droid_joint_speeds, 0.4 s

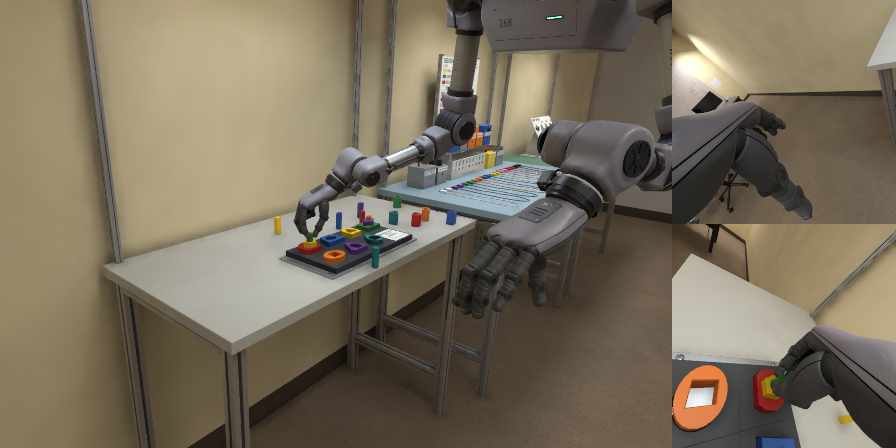R joints -13 10 87 -5 -34 22, 406 -366 927, 8 -3 -100, 97 -22 8, 7, tips 15 36 124, 21 58 125, 5 59 125, -12 43 56, -28 39 51. L joints -3 20 105 22 -58 -7, 493 357 1074, 12 3 -99, -98 18 -11, 96, tips 15 12 123, 26 -105 124, 5 -106 125, -16 -106 122, -40 -102 103. Torso joints 726. Base. Camera 942 713 1340, -47 -83 -31, -87 49 2

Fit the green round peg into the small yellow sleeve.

[0.03, -0.01, -0.10, -0.02, 0.07, 0.00, 1.00, 0.000, 0.000, 0.000, 0.000, 0.000, 0.000, 0.000, 0.000, 0.000, 0.000, 0.000, 0.000, 0.000, 0.000, 0.000, 0.00, 0.00, 0.00, 0.00, 0.00, 0.00, 0.00, 0.000, 0.000, 0.000, 0.000, 0.000, 0.000, 0.000, 0.000, 0.000, 0.000, 0.000, 0.000, 0.000, 0.000, 0.000, 0.000, 0.000, 0.000, 0.000]
